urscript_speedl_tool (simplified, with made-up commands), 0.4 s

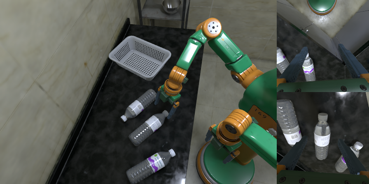R 24 775 418, -25 96 -9, 59 8 -80, 80. L 200 701 204, 0 100 0, 49 0 -87, 80. Camera 906, -9 83 56, 99 11 0

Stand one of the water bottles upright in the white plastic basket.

right: speedl(in_tool([-0.099, 0.007, 0.088, 0.07, -0.23, -0.13]), a=5)
right: rq_move(0)
left: speedl(in_tool([0.000, 0.000, 0.000, 0.00, 0.00, 0.00]), a=5)
left: rq_move(0)
